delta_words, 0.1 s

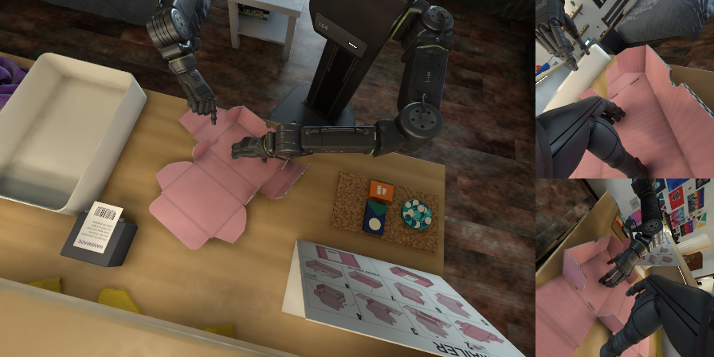R -145 591 378, -18 93 -31, 77 -6 -63, 56, tips 12 -7 104, 13 85 105, 5 37 62, -8 34 55, -18 33 50. L -7 697 300, -4 100 -7, 93 1 -36, 77, tips 12 6 104, 17 -84 105, 3 -83 104, -11 -85 102, -23 -83 88. Base. Camera 711, 6 95 31, 100 -6 0

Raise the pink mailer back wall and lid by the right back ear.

R right 6 up 3 near 11 tipnear 1 tipleft 2t500500500i500500500m500500500r499500500l500500500 L right 2 down 10 near 1 tipright 1 close 1t501499500i500499500m500500501r500500500l500499499 B500500500
